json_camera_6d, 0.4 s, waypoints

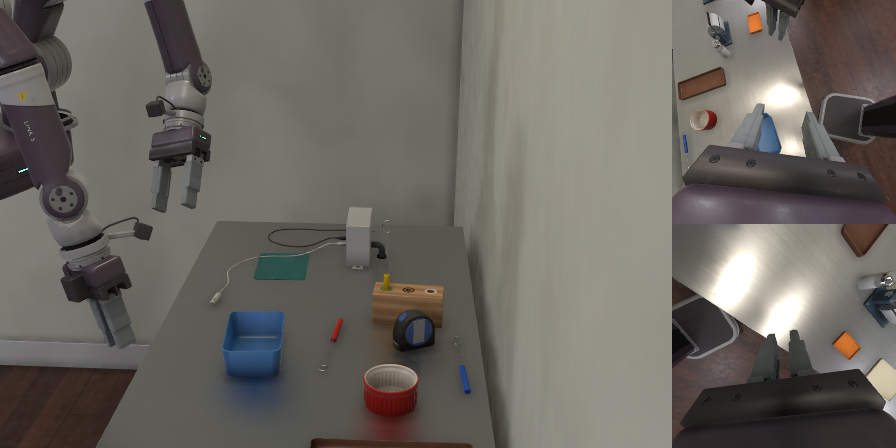R -316 164 1347, 28 92 28, 68 2 -73, 18. L -270 -37 1537, -7 96 -28, -85 9 52, 54. Base. Camera 817, 0 -93 -36
{"right": {"position": [-0.316, 0.164, 1.347], "rotation": [0.681, -0.391, 0.619, 0.678, 0.018, -0.735], "gripper": 0.018}, "left": {"position": [-0.270, -0.037, 1.537], "rotation": [-0.526, -0.270, -0.807, -0.848, 0.093, 0.522], "gripper": 0.054}, "base": [0.000, 0.000, 0.000]}

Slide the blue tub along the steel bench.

{"right": {"position": [-0.315, 0.165, 1.347], "rotation": [0.681, -0.392, 0.619, 0.678, 0.019, -0.734], "gripper": 0.018}, "left": {"position": [-0.217, 0.079, 1.593], "rotation": [-0.186, -0.037, -0.982, -0.981, 0.063, 0.183], "gripper": 0.030}, "base": [0.000, 0.000, 0.000]}
